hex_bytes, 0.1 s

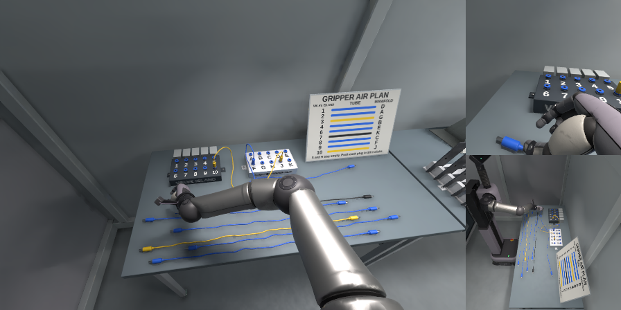R -235 620 384, -70 71 11, 16 0 99, 11, tips 12 22 104, 13 56 105, 5 36 62, -8 34 56. Base. Camera 677, 0 72 70, 100 0 0

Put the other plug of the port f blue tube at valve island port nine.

800800800800800800DD1800800800800800800800800800800800800800800800
